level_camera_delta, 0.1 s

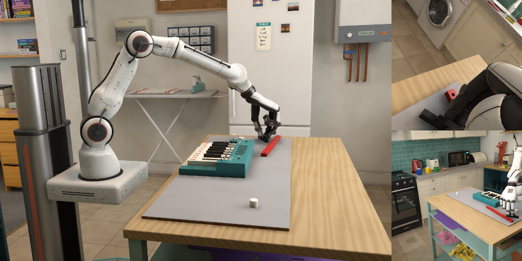R 286 389 1586, 0 100 0, 98 0 21, 8, tips 21 52 177, 34 81 178, 9 82 178, -14 57 93, -30 55 84. Base. Camera 434, -1 22 97, 100 3 0

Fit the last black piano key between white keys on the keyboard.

R500499500500500500492t501511496i499495498m500496498r500500497l501501496 B500500500
